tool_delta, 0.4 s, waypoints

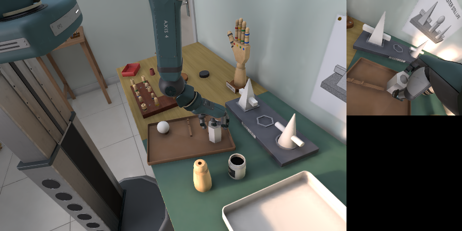R 57 534 537, 2 99 10, 98 0 -22, 36, tips 15 11 124, 15 82 125, 6 43 74. Camera 602, -11 65 76, 99 17 0

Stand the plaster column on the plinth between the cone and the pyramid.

R500500500500500500488t500509500i500491500m500500500
